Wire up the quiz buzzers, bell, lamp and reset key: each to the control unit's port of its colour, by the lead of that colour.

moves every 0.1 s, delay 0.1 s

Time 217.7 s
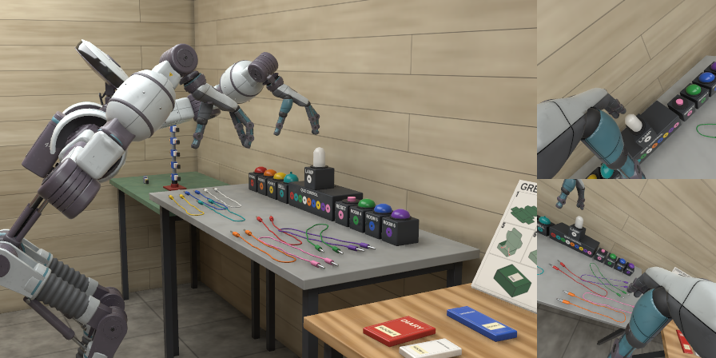C510 R468562723500600499596501528119t521486652i530630654m506630655e381582655 L525567852500600500404500473119t522514652i530370654m506370654e435550935

hold
Li499500500m500502500
Li497500500m500524498
Li495500500m500553482
Li494500499m502565454
Li495500499m503546450
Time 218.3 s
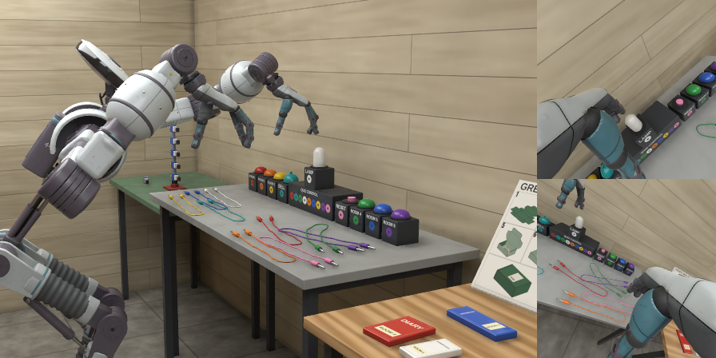C510 R468562723500600499596501528119t521486652i530630654m506630655e381582655 L525567852500600500404500473101t522514652i526371653m506414643e435550935

Li497498499m502519466
Lm501505486
Lm500502492
Lm500500494
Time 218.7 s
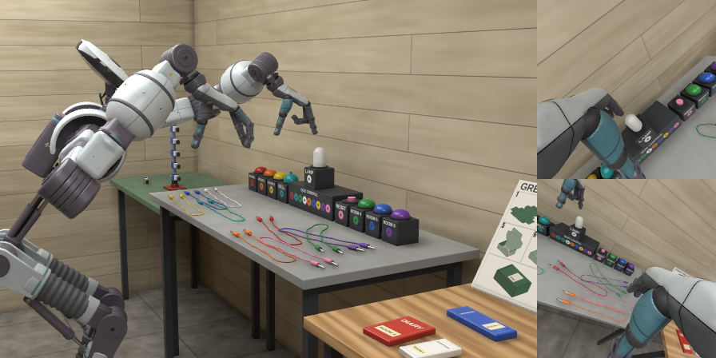C510 R468562723500600499596501528119t521486652i530630654m506630655e381582655 L525567852500600500404500473085t522514652i522371653m508446598e435550935

Ri499500500m500498500
Ri497500500m500476498
Ri494500500m501446482
Ri493500499m502435454
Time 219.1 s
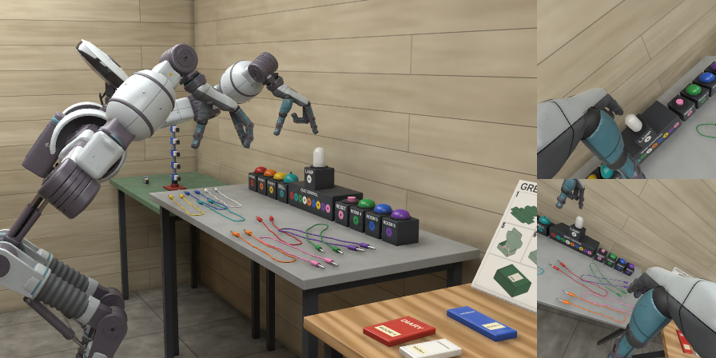C510 R468562723500600499596501528114t521486652i528629653m506613653e381582655 L525567852500600500404500473085t522514652i522370653m508445593e435550935

Rm502454449
Rm502481465
hold
Rm500499492
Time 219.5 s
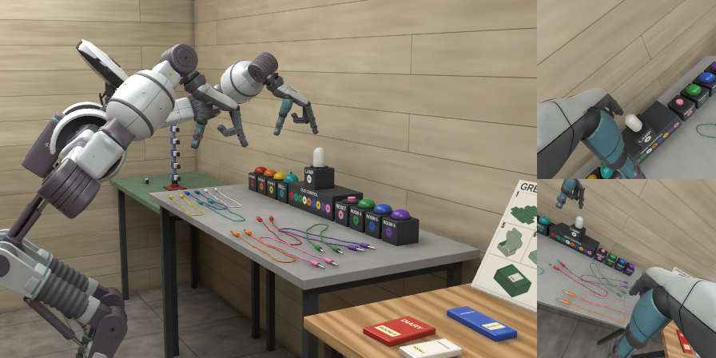C510 R468562722500600499596501528084t521486652i522626654m508555601e381582655 L525567852500600500404500473085t522514652i522370653m508445593e435550935

Ri499499500
R500499500t500503501i500496501 L500499500t500497501i500504501
R500498500t500507501i500494500 L500498500t500493502i500507502
R500497500t500510501i500493499 L500497500t500490501i500509501
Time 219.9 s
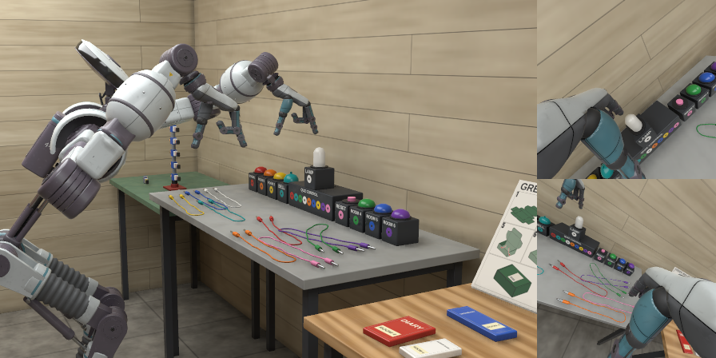C510 R468562722500600499596501528080t521487652i521621655m508554594e381582655 L525567852500600500404500473084t522513652i522372653m508445593e435550935

Rt500510501i500493499 Lt500489501i500510501
Rt500510500i500492499 Lt500490500i500510500
Rt500510500i500491500 Lt499490500i499509500
Rt500510499i500490495 Lt499491500i499510500
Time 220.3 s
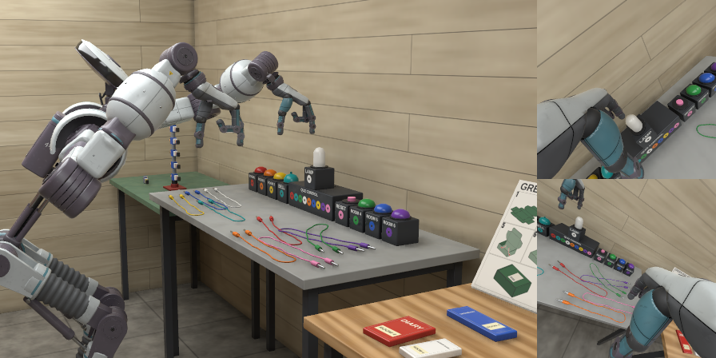C510 R468561722500600499596500528063t522500654i522611655m508554593e381581655 L525566852500600500404500473064t522500654i522385655m508445593e435550934

Rt500509499i501490490 Lt500491499i500510496
Rt500509493i502491485 Lt500492495i501511490
Rt501511486i502492486 L500499500t501491489i502509485
R500496500t502510483i502491491e503499501 L500496500t502491485i503508485e503504498
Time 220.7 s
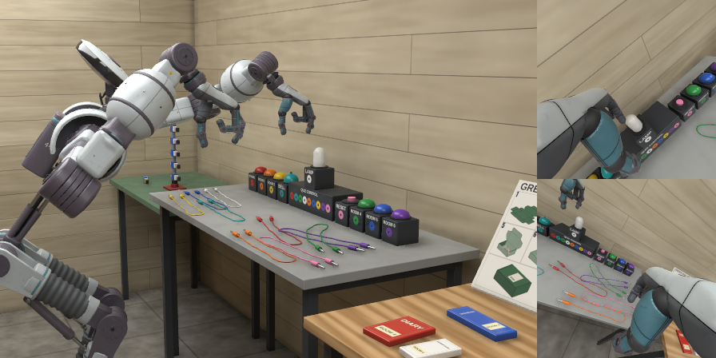C510 R468561722500600499596501528042t522513651i523596644m508554593e381581655 L525566852500600500404500473044t521488652i522400650m508445593e435550934

R499491500t502506487i502491496e505497501 L499490500t502494487i502508491e504506495
R499486500t501506493i501490499e505492501 L499486499t502493490i502509496e503503494
R500482500t500508498i500495500e504487501 L500482500t500492495i501510499e502498493
R500478500t500510499i501496500e504482501 L500478500t500490498i501505500e501493493
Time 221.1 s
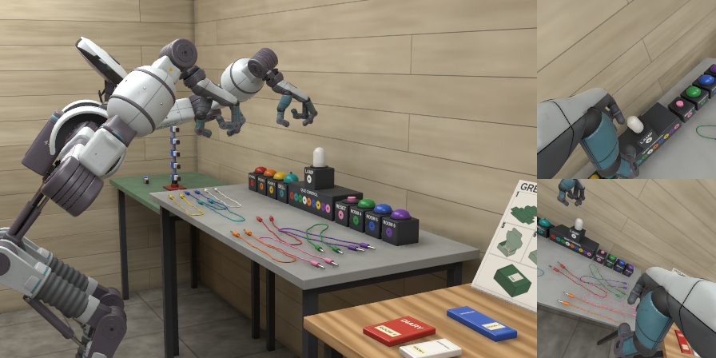C510 R468558722500600499596500528025t524524634i525585635m508554593e383580656 L525562852500600500404500473028t524477636i525412635m508445593e436551933

R500475500t500508500i500497500e503479500 L499475500t500492499i500505500e501489493
R500471501500500500500t500502500e505476501 L499471500i500503500e501486492
R500469500t500501500e506475501 L500469500t500499500e501485491
R500471500t500502500e504477501 L500471500501500499500t500499500e501484492
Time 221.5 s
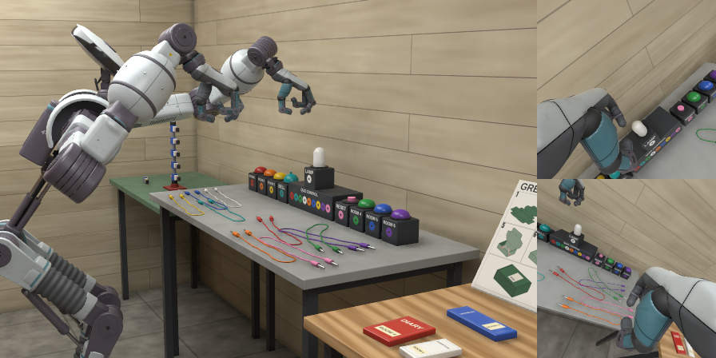C510 R468545722500600499596500528013t524534633i526580635m508554593e386568656 L524550852500600500404500473014t524466633i526419635m508445593e437545929

R500475500t500499500e502478500 L500474500t500498500i500501500e500483494
R500477500t500502499i500496499m500500498e501479500 L500477500t500499499i500503499e499483495
R500477500500500499500t501506497i501493497m501499496e500479500 L500477500t501494497i501508497m500500497e499483495
R500477500t501511496i502489496m501499496e500479500 L500477500t501488496i502512495m500501496e499483495
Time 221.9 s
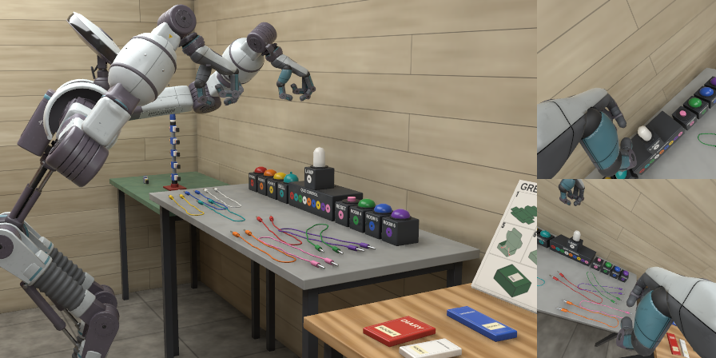C510 R468534722500600500596500528010t524535633i526578635m508554592e387559656 L525539852501600500404501473011t524465633i526422635m508445593e436538926

R500478500t500500501i500503501m500501502e501479500 L500477500t500499501i499497501m500500501e499483495
R499480500i499507503m500500503e501481500 L500479500e498485496
R499480500m500501503e500480500 L500480500e498484496
R500479500e500479500 L500479500e498482496
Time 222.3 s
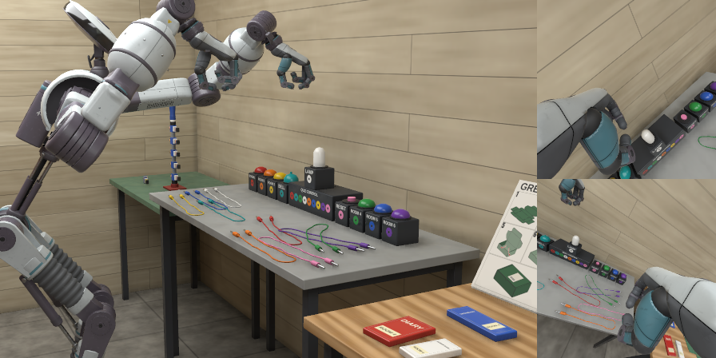C510 R468526722501600500596500528007t524539632i527577634m509554592e387553656 L524530852501600500404501473006t524461632i526423634m508446592e436533925

R500479500e500480500 L499479499e498483495
R500478500e500479500 L499477499e498482495
R500479500e499480500 L500478500e497483496
R499481500e498480500 L500480501e497484496
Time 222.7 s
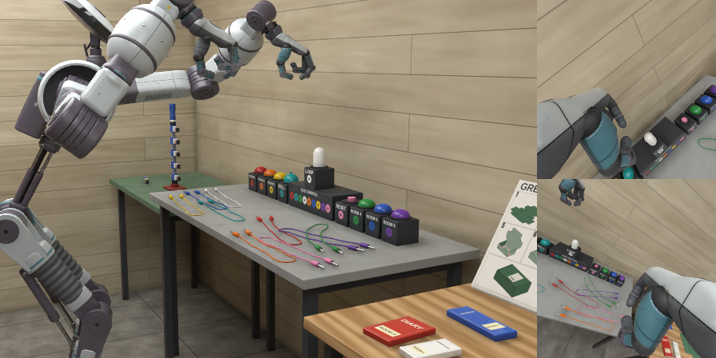C510 R468517722501600500596499528010t524537633i526580635m509554593e387544656 L524521852501600500404501473009t524463633i526420635m508445593e435525923

R500480500e498481500 L500480500e496483496
R500480500e497479500 L499480500t500501500e495482495
R499477500e497476499 L499477500500500499500e494480494
R499476500e496474499 L500475500e494479493
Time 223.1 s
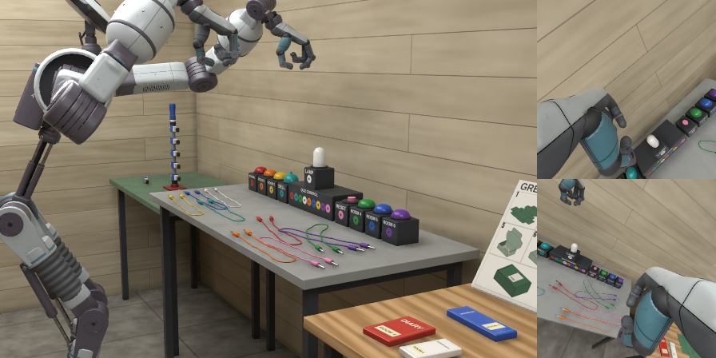C510 R467508722501600500596499528010t524537633i526580635m509554593e386532656 L524512852501600500404501473010t524463633i526420635m508445593e433516920

R500478500e495476499 L500478499e494481492
R500480500e495477499 L500482500e493483491
R501481500e494476498 L500483500e491483491
R501484501e492476498 L501485500500500500500e489483490
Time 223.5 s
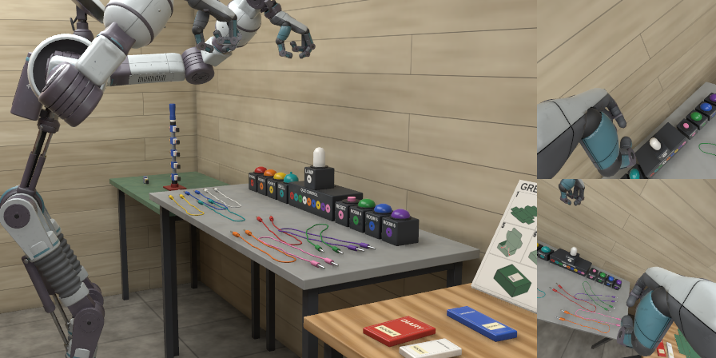C510 R467498722501600500596499528010t524537633i526580635m509554593e384522656 L524502852502600500404502473010t524463633i526420635m508445593e430508917

R501490501e492481498 L501493501500500501500e491489490
R502495501500500500500 L502499500500500501500e495498491
R503501501500500501500 L503506501e500508493
R503502500 L503504500500500501500
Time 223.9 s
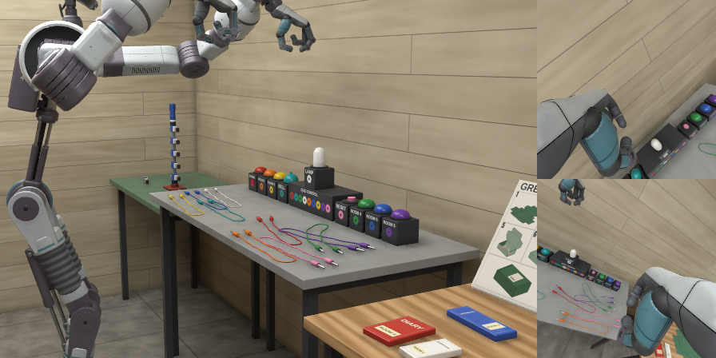C510 R467495722500600499596500528010t524537633i526580635m509554593e382516655 L524499852500600500404500474010t524463633i526420635m508445593e427505914

L501498500500500500500
hold
hold
hold
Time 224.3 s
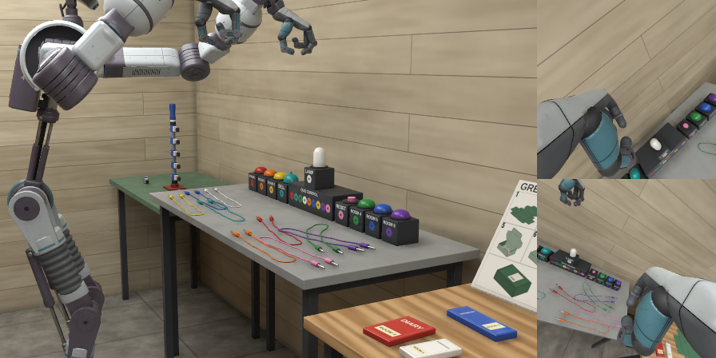C510 R469496723499600499596501528010t524537633i526580635m509554593e382516655 L525501852500600500404500473010t524463633i526420635m508445593e428507913

B500499500
B500497500
B500495501
B500493502
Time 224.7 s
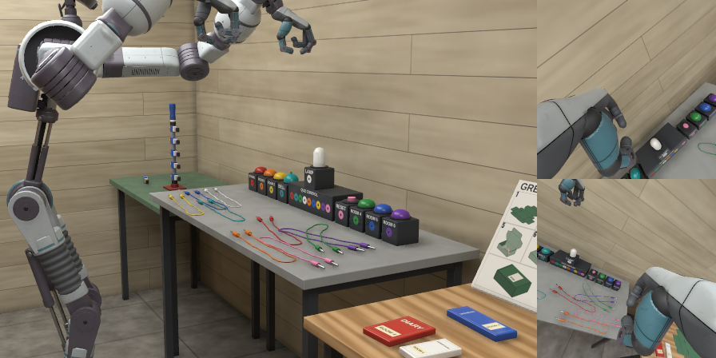C510 R468495722500600499596500528010t524537633i526580635m509554593e382516654 L525501852500600500404500473010t524463633i526420635m508445593e428507912

B500490502
B501488502
B501486502
B501484503
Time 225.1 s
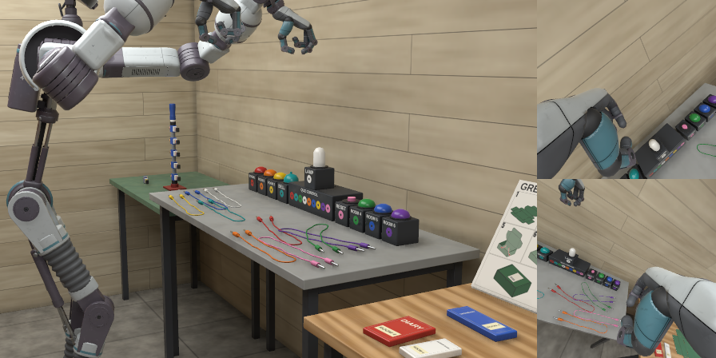C510 R470495719500600499596500528010t524537633i526580635m509554593e384516651 L526500850500600500404500473010t524463633i526420635m508445593e429507909

L501500500 B500482503
B500480504
B500478504
B501476504
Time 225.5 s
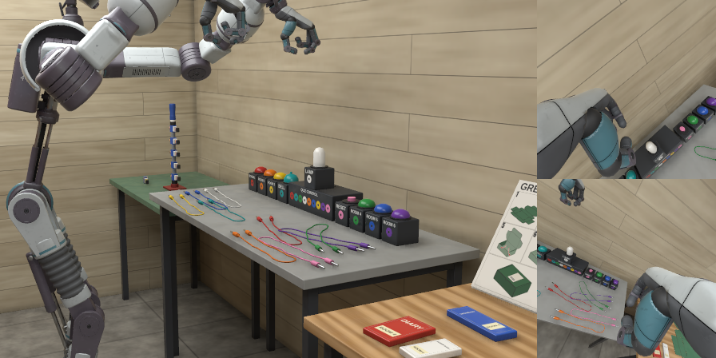C510 R473495714500600499596501529010t524537633i526580635m509554593e388516645 L528501844500600500404500472010t524463633i526420635m508445593e430507903

B501474504
B501472505
B501471505
B501469506
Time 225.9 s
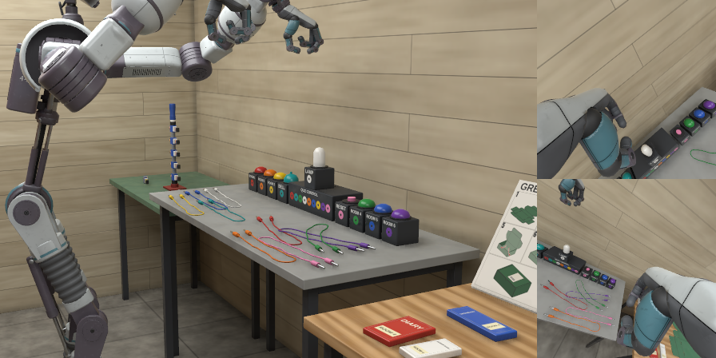C510 R478495704500600499595500530010t524537633i526580635m509554593e395516633 L531501836500600500404500471010t524463633i526420635m508445593e433507892

B501468506
B501466506
B501465506
B501463506
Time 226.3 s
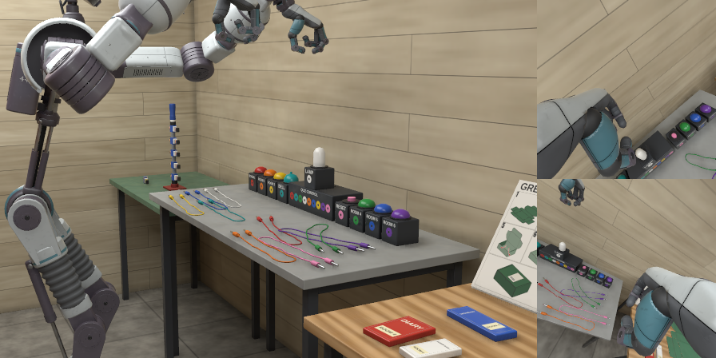C510 R484495694500600499595500532010t524537633i526580635m509554593e402516621 L535500826500600500405500469010t524463633i526420635m508445593e436507880

B502462507
B502462507
B501461507
B501460507
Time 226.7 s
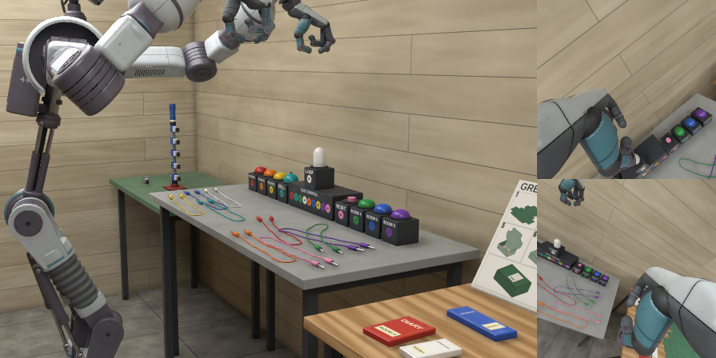C510 R492495682500600499594500534010t524537633i526580635m509554593e411516607 L540500815500600500406500467010t524463633i526420635m508445593e439507867

B501459507
B502459507
B502458507
B502457508
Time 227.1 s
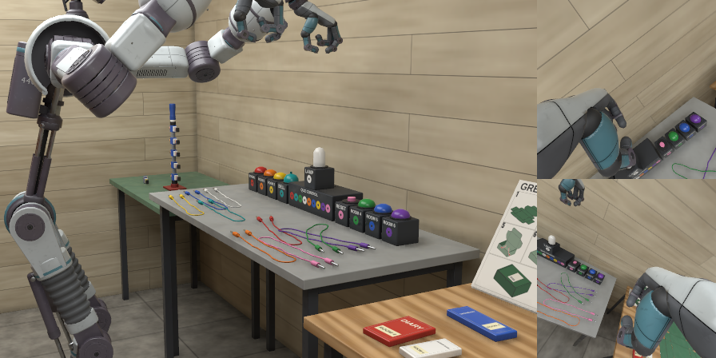C510 R498495671500600499593500536010t524537633i526580635m509554593e418515596 L544500805500600500406500465010t524463633i526420635m508445593e443507857

B501457508
B501458508
B501458507
B501458507
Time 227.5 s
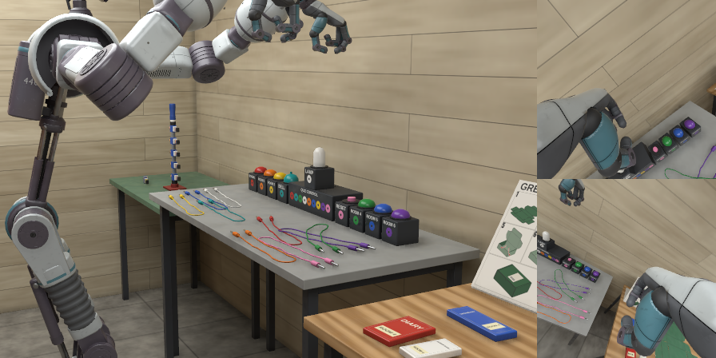C510 R509495656500600499593501538010t524537633i526580635m509554593e431516578 L551501792500600500407500463010t524463633i526420635m508445593e448507839

B502458507
B502458508
B502458508
B501459507
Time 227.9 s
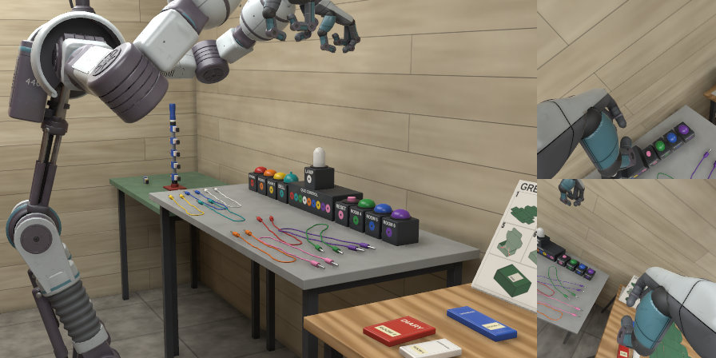C510 R517495644500600499592500540010t524537633i526580635m509554593e442516564 L557500780500600500408500461010t524463633i526420635m508445593e453507825

B501460507
B501461507
B501462507
B501463506
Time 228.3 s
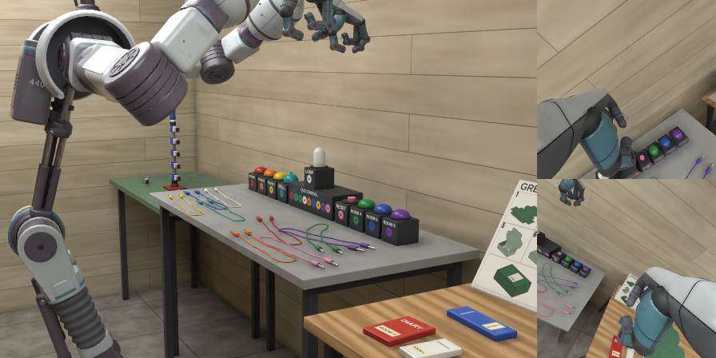C510 R526495632500600499591500542010t524537633i526580635m509554593e452515551 L563500769500600500409500459010t524463633i526420635m508445593e458507812

B501465506
B502466506
B502467506
B501468506
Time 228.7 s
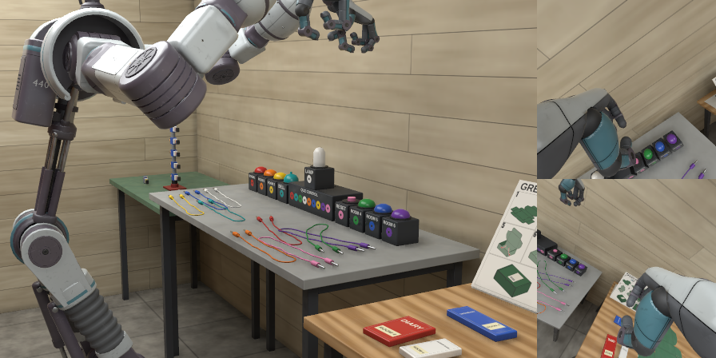C510 R534495622500600499590500543010t524537633i526580635m509554593e461516539 L568500759500600500409500458010t524463633i526420635m508445593e463507801

B500470505
B501471505
B501473505
B501475505
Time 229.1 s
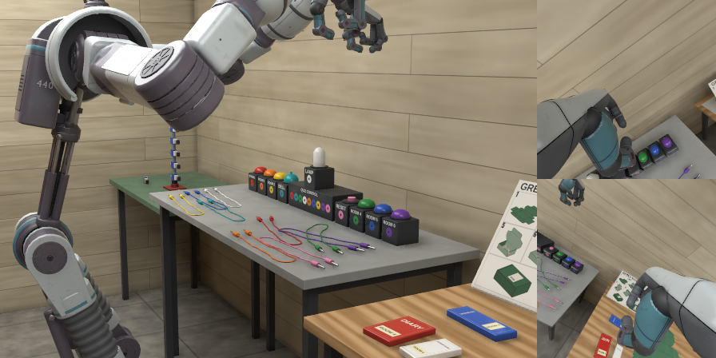C510 R541495613500600499589500545010t524537633i526580635m509554593e469515530 L573500751500600500410500456010t524463633i526420635m508445593e467507792

B501477504
B501479503
B500481503
B500483503
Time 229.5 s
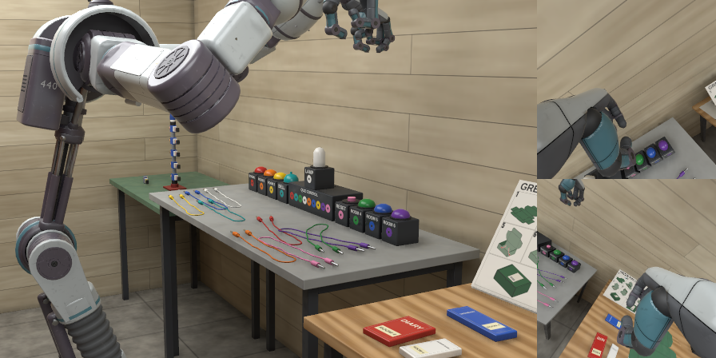C510 R546495607500600499589500546010t524537633i526580635m509554593e474516524 L576500746500600500411500455010t524463633i526420635m508445593e469507786

B500485503
B501487502
B501489502
B500492502
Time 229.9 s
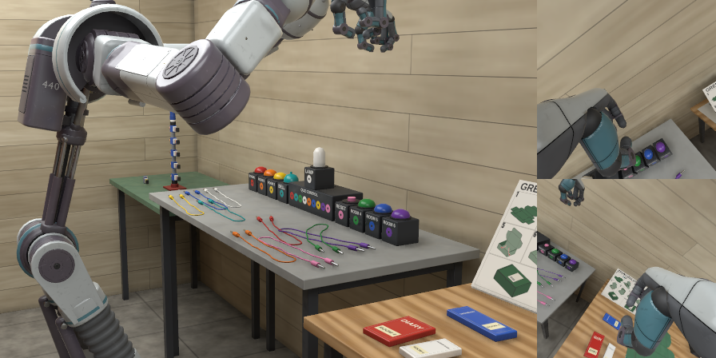C510 R549495603500600499589500546010t524537633i526580635m509554593e478516519 L578500741500600500411500455010t524463633i526420635m508445593e471507781

B500494501
B500496500
hold
hold
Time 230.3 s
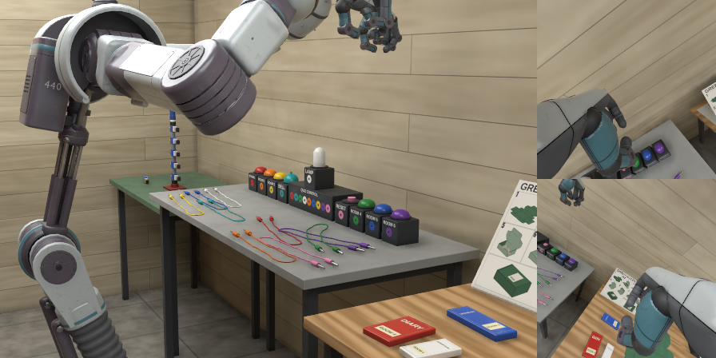C510 R551495601500600499588500547010t524537633i526580635m509554593e480516517 L580500740500600500411500454010t524463633i526420635m508445593e472507779

hold
hold
hold
hold
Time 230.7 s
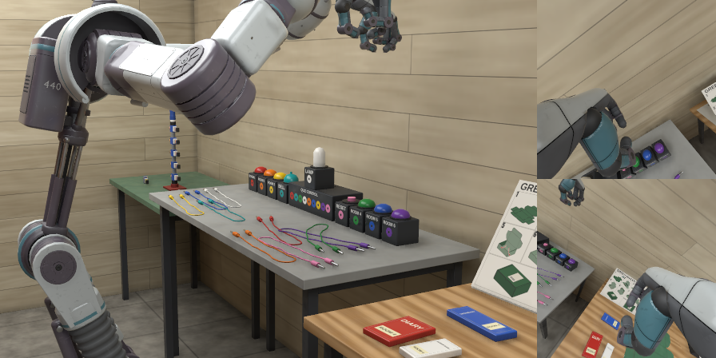C510 R551495601500600499588500547010t524537633i526580635m509554593e480516517 L580500740500600500411500454010t524463633i526420635m508445593e472507779

hold
L496511500499500499500e494504509
L493524501498500499500e486507520
L488538503496500498500e479512530
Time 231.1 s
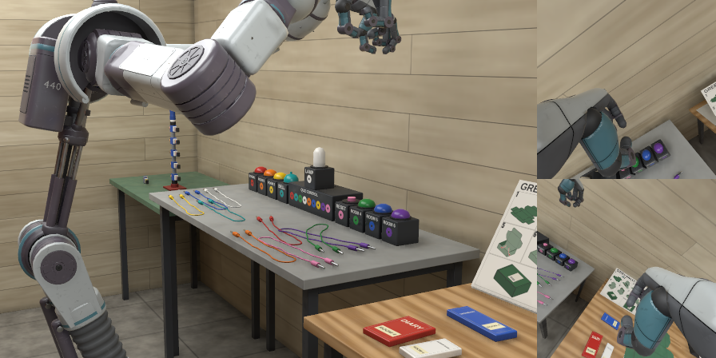C510 R551495601500600499588500547010t524537633i526580635m509554593e480516517 L578505739501600499411500454010t524463633i526420635m508445593e470508782

L485545504494500498500e477523530
L483551503494500497500e476536526
L484553502494501497500e476543521
L484552501494501497500e475543518
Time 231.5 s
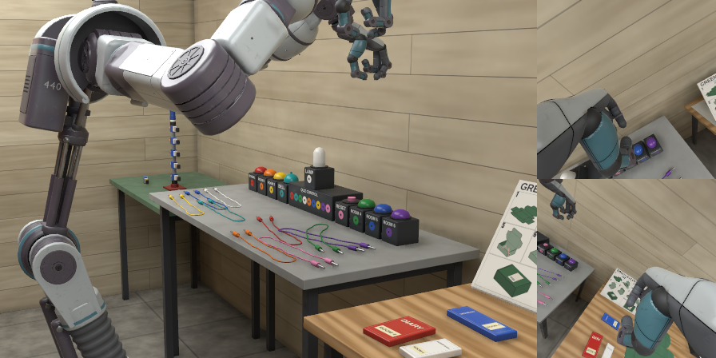C510 R551495601500600499588500547010t524537633i526580635m509554593e480516517 L572525740505600492411501455010t524463633i526420635m508445593e460521793

L484552502494500498500e474542516
L483553502494500498500e474544513
L483553503494501498500e473548509
L483554503494501498500
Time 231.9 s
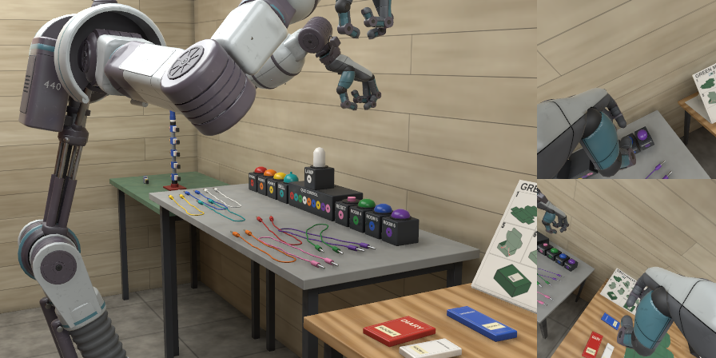C510 R551495601500600499588500547010t524537633i526580635m509554593e480516517 L565547741509598484411500455010t524463633i526420635m508445593e449540799

L484552502494500497500
L484552502494500497500
L483553502494500498500e466534507
L483553502494500498500e465532507
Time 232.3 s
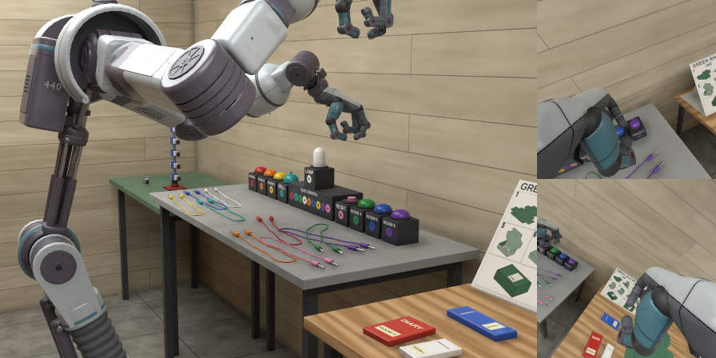C510 R551495601500600499588500547010t524537633i526580635m509554593e480516517 L559569741512596475411500455010t524463633i526420635m508445593e435556802

L484553502494500497500e464531505
L484555502494501497500e464531503
L484552502494501497500e464528502
L483553503495500497500e464527501
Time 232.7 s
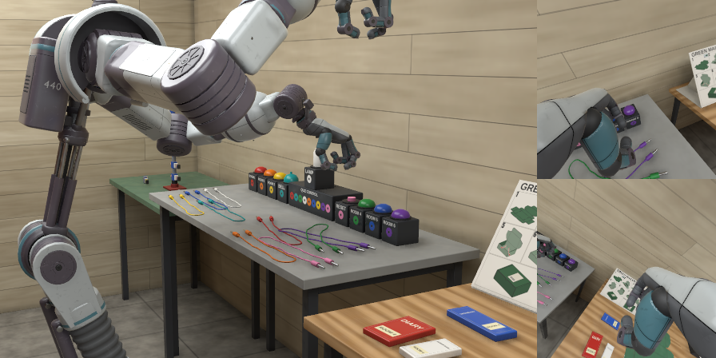C510 R551495601500600499588500547010t524537633i526580635m509554593e480516517 L552591742516593467410500456010t524463633i526420635m508445593e421568803

L483553502495500497500e465526499
L483552502494500497500e466523498
L485548502494500498500
L488539502496500498500
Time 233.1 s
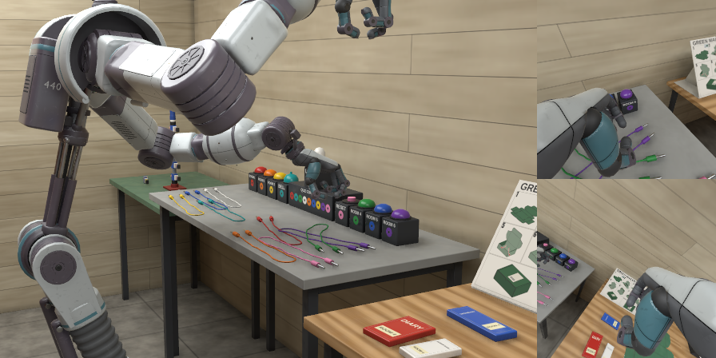C510 R551495601500600499588500547010t524537633i526580635m509554593e480516517 L546612742519590460410500456010t524463633i526420635m508445593e407578802

L491528501497500498500
L496514500
L499505500
L500500500
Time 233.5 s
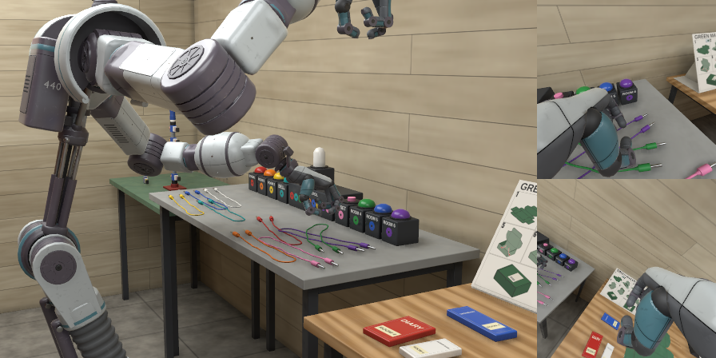C510 R551495601500600499588500547010t524537633i526580635m509554593e480516517 L544619742521588458410500456010t524463633i526420635m508445593e402581801

hold
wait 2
L496505493500501501500
L490512486499502502500
L485523480499503502500
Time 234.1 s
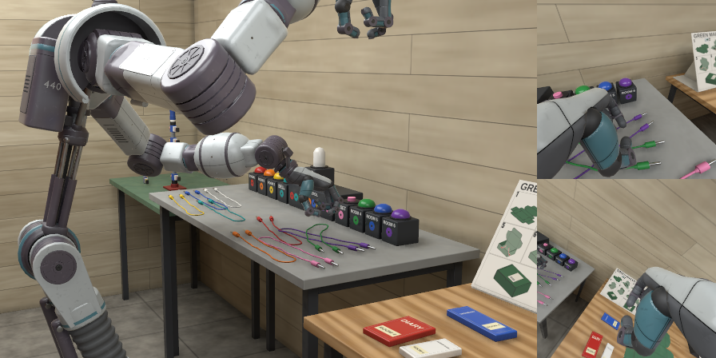C510 R551495601500600499588500547010t524537633i526580635m509554593e480516517 L542621741520588458410499457010t524463633i526420635m508445593e402582801

L485530479499503502500
L489537485499502502500e493511492
L495536493e495509493
L499530499
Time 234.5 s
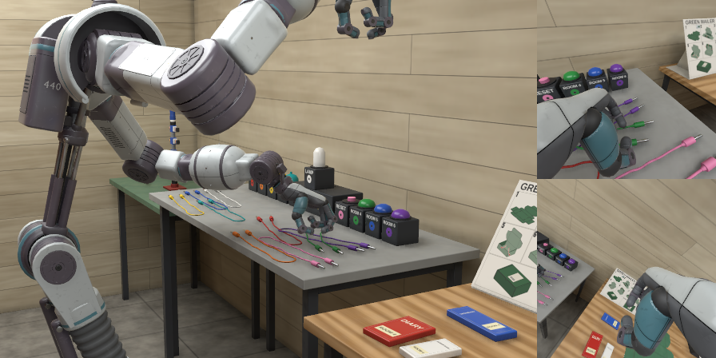C510 R550495601500600499588500547010t524537633i526580635m509554593e480516517 L537635734516588456409496460010t524463633i526420635m508445593e399587797

L500522500
L500516501
L499514500
L499509500
